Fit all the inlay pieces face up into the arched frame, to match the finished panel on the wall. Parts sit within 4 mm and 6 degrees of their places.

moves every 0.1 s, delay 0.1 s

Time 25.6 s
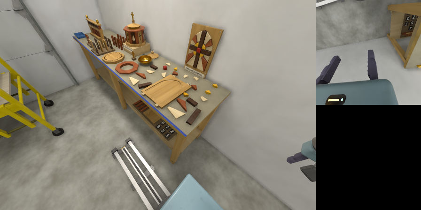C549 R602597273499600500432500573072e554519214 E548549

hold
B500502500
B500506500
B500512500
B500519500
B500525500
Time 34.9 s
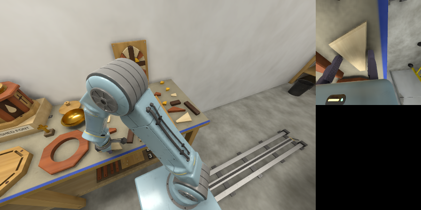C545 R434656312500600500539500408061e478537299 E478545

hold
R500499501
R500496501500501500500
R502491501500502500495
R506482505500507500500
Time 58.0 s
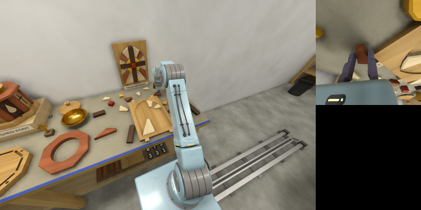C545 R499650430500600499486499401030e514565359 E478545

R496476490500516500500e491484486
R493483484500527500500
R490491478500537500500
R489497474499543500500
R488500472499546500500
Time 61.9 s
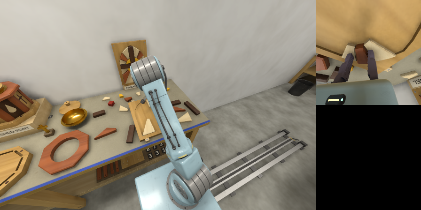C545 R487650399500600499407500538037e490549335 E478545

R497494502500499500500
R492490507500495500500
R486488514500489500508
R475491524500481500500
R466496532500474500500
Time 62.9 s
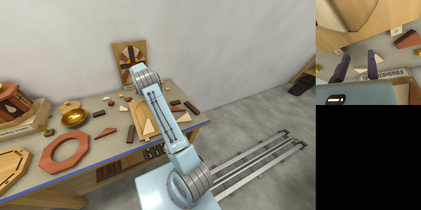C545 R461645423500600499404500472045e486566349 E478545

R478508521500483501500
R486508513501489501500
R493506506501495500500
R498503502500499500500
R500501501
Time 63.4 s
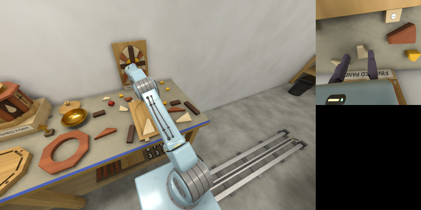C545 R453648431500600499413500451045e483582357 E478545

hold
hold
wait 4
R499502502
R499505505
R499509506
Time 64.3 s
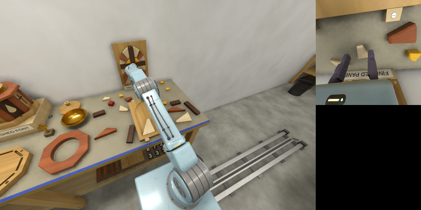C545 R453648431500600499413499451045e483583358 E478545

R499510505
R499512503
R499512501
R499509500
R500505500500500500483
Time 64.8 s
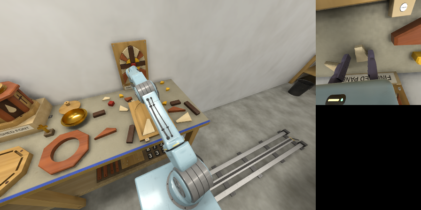C545 R452655433500600499413499451045e483589360 E478545

R500502500
R500501500
hold
R500500500
R500496500500499500500
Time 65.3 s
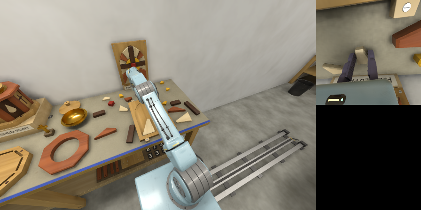C545 R452655433500600499413499451030e483589360 E478545

R501491498500498500497
R502482491500495500500
R503476482500489500500
R506477471500483500500
R508484463500478500500
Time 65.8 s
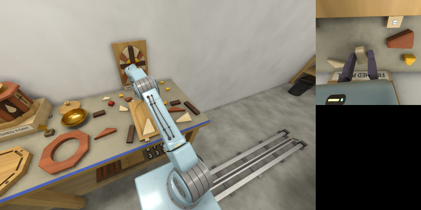C545 R453647428500600499419499441030e484580357 E478545

R509490457500474500500
R510495452500471500500
R511499449500469500500
R511500444500466500500
R511501444499466500500
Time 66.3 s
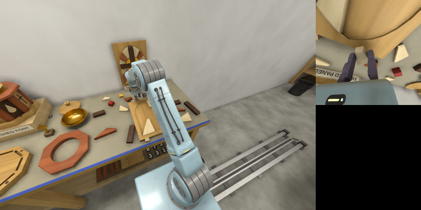C545 R459644402500600500461500408030e491555341 E478545

R512502446499468499500e514472473
R511504454500473499500
R507506465500480500500
R505507480499487500500
R502505492499494500500
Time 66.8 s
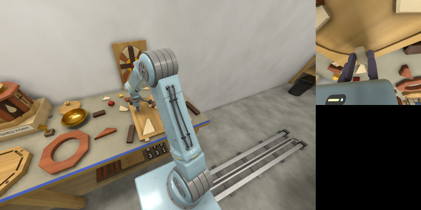C545 R464646378500600500510500401030e498541329 E478545

R500503497
hold
hold
hold
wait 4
R502502500
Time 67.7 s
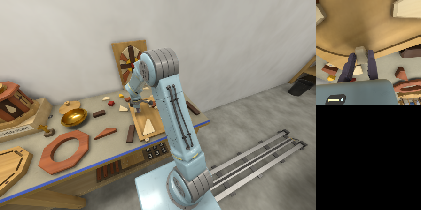C545 R464647377500600499513499401030e499541329 E478545

R504504500500501500500
R503507500
R501508499
R500508499
R500508500
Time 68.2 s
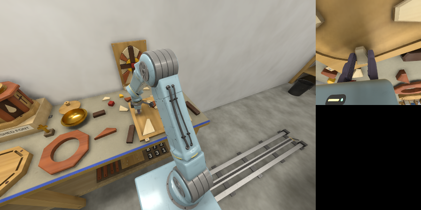C545 R465650377500600499512499401030e498542330 E478545

R500506500
R499503500
R498502500
R498501500500500500507
hold
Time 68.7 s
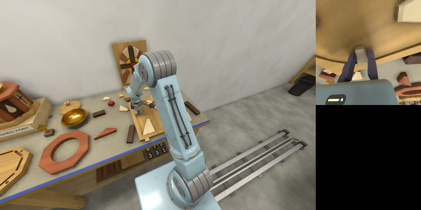C545 R465652377500600499512499401030e498543331 E478545

hold
hold
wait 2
R500497499
R500493498
R497487499500501500500
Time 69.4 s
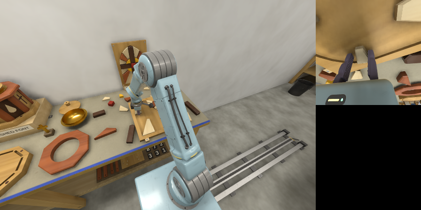C545 R465651376500600499512499401037e498542331 E478545

R492482502500503500515
R482485505500507500500
R470492508500511500500
R458498511500515500500
R452499513500518500500
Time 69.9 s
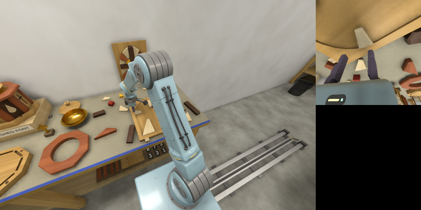C545 R452645379500600499496499400052e492544329 E478545

R454501512500517500500
R464504509500514500500
R477506506500509500500
R488507503500504500500
R496506501
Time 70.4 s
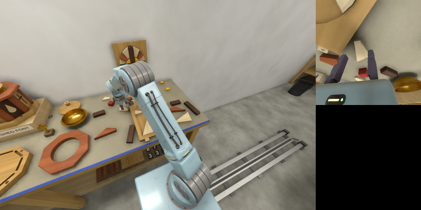C545 R435647384500600499474499403052e480553332 E478545

R499503500
hold
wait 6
R498503502
R496506503
R495509503500501500500
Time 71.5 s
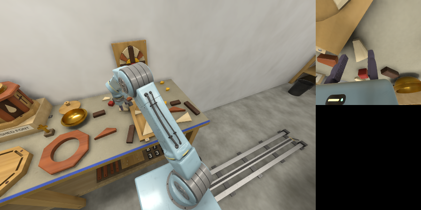C545 R435648384500600499474499403052e479554332 E478545

R495510502
R497513502
R499513501
R500509500
R500505499501500500484
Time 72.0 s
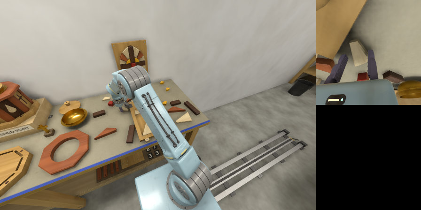C545 R433655385500600499474499404052e477558335 E478545

hold
R500501500
hold
R500500500500500500497
R500496500
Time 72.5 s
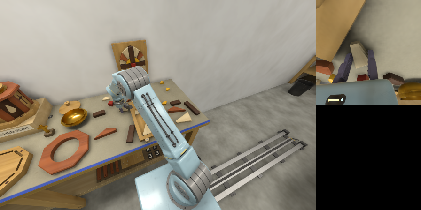C545 R433656385500600500474500404038e476558335 E478545

R501491500
R504482501500502500500
R510475502500506500500
R524476506500515500500
R539483510499524500500
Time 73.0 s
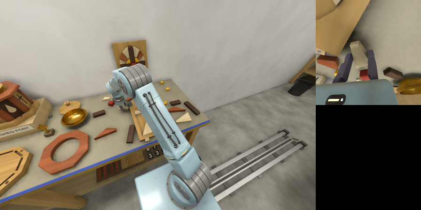C545 R435648385500600500470500405037e479554332 E478545

R550492513499530500500
R553498513500532500500e515489498
R545502510500527499500
R530504507500518499500
R516503504500510500500
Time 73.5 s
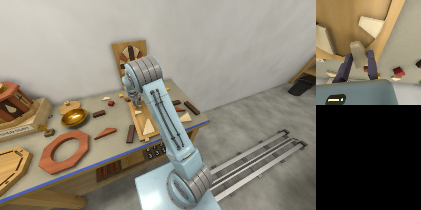C545 R459644391500600499427499432037e488547331 E478545

R506501501
hold
hold
hold
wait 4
R500502500501501500500
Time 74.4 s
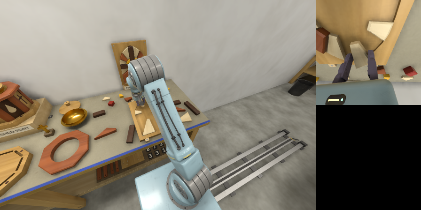C545 R463645392500600499421499439037e489547332 E478545

R501504499501502500500
R501507498
R501508499
R500509500
R500508500
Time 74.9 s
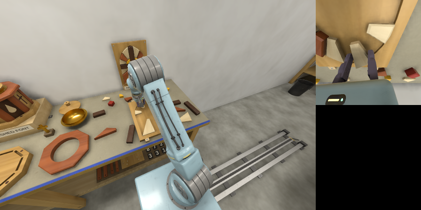C545 R464648392500600500420500440037e488548332 E478545

R500508500
R500508500
R499507501
R499504501
R499502501
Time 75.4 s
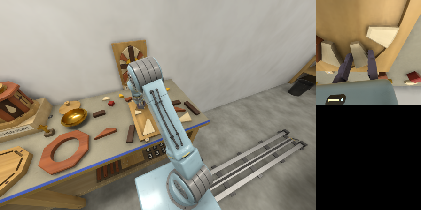C545 R463652392500600500420500440037e487550334 E478545

R499501500500500500507
R499500500
hold
hold
hold
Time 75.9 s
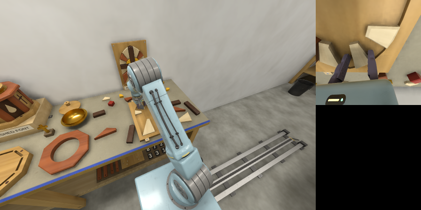C545 R463653392500600500420500440044e487550334 E478545

hold
R499497500
R498493500
R498486500500498500500
R498481502500494500503
R495484507500486500503
R491492513500478500500
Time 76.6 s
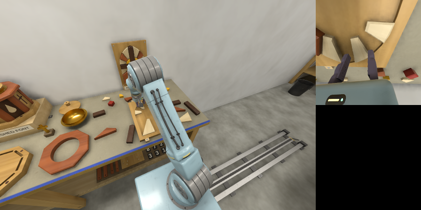C545 R462646393500600500424500435048e489548333 E478545

R487498518500469499500
R485500520500464499500
R483500521500461500500
R483500521499460500500
R484500521500460500500
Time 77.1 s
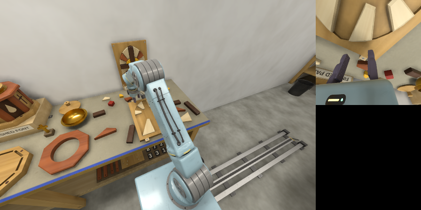C545 R455645402500600500471500404047e490554340 E478545

R483501522500460501500
R484501521500462501500
R486503519500466500500
R489504514500474500500
R493506509500482500500
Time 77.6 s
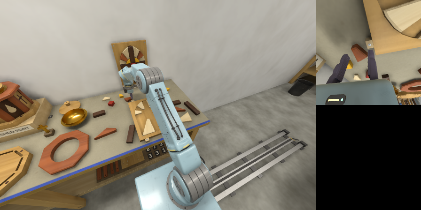C545 R446645414500600499546499411047e489568352 E478545

R497504505500491500500
R499503502500497500500
hold
hold
hold
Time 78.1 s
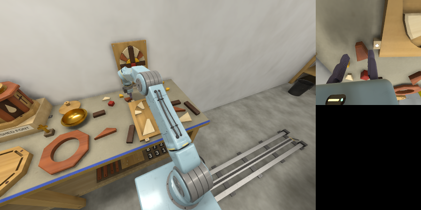C545 R444647416500600499556499417047e488570353 E478545

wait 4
R497502499
R495504498
R494506498
R495507498
R497509499
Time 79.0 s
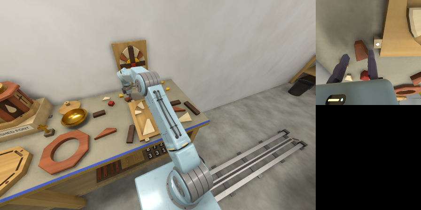C545 R442649415500600499556499417047e487571353 E478545

R499510500
R500507500
R500504500500500500482
hold
hold
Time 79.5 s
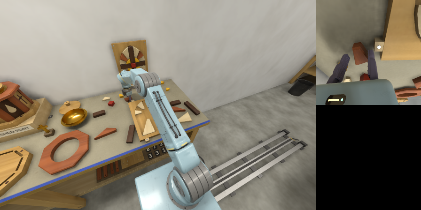C545 R442653415500600499556499417039e487573354 E478545

hold
R500499500
R500496499
R501491498500502500500
R504482493500506500500
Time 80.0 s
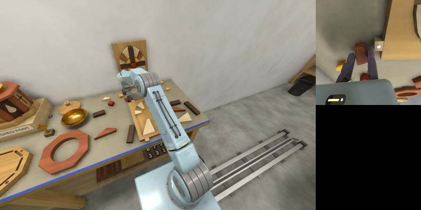C545 R442651415500600499555499417032e487572353 E478545

R508475487500512500500
R515476477500521500500
R521484468500529500500
R525491463500534500500
R525497461500535500500e506466468
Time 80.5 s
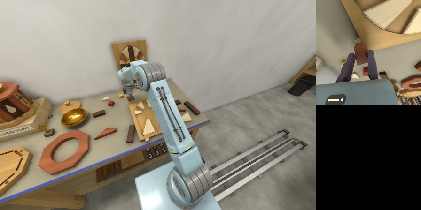C545 R451641401500600499515499401032e492554342 E478545

R525502461500535500500
R523503464500532500500
R517505475500524500500
R511507483499516500500
R505506491499508499500
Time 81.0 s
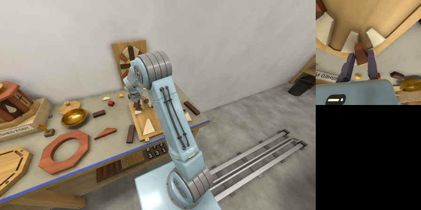C545 R461643385500600500466500406032e494543330 E478545

R502504497
R500502499500500500500
hold
hold
R500500501
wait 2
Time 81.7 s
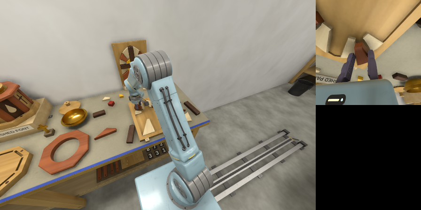C545 R462644384500600499462499408032e494543329 E478545

hold
R502502500
R503504500500501500500
R502506500
R500508500
R500508500
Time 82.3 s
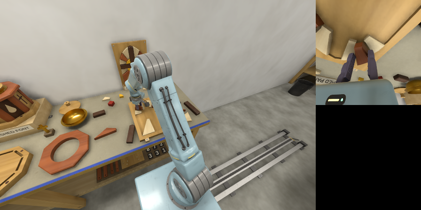C545 R463646384500600499461499408032e494543330 E478545

R500508500
R500506500
R499504500
hold
R499501500500500500507
